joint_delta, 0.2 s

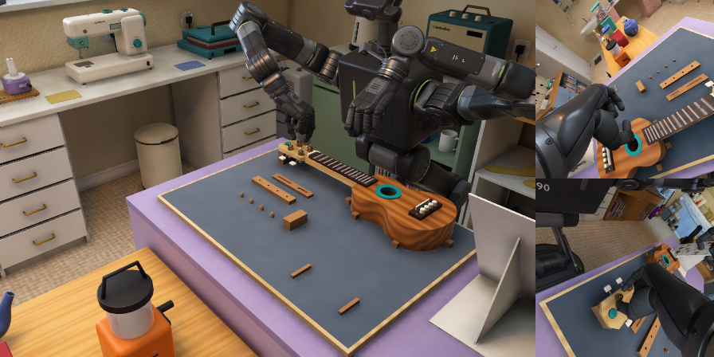R joints 136 27 -116 100 -25 60 112, 394 -16 98, 1 0 -100, -47 88 -1, 9, tips 15 30 124, 15 65 125, 6 44 65, -10 42 58, -22 41 52. L joints 150 60 -103 119 94 -85 59, 434 235 203, 0 0 -100, -100 0 0, 10, tips 17 -29 106, 17 -65 108, 6 -43 74, -10 -40 66, -21 -39 59. Torso joints 165. Base. Camera 1245 870 686, -55 -66 -51, -77 64 -1

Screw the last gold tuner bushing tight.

R421421575376489731266501t500500500i500500500m500500504r500498506l501498505 L500501500501501500500500t500500500i500500500m500500500r500500500l500500500 B500500500
